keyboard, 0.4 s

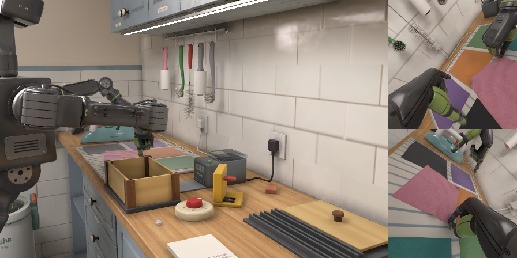R -222 379 1529, 0 100 4, -3 -4 100, 0, tips 13 44 122, 17 52 124, 7 45 63, -10 43 56, -22 42 51. L -296 286 1728, 3 100 1, -100 3 0, 70, tips 15 11 123, 16 -105 124, 6 -43 80, -10 -39 75, -22 -38 72. Base. Camera 406, 0 17 99, 100 1 0

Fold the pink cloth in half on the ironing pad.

R> r3 thumb -1 -1 1 index 0 1 1 middle 0 0 1 ring 0 1 1 L> x14 thumb -1 -16 1 index -1 11 1 middle 0 0 -3 ring 0 -1 -4 little 0 0 -1
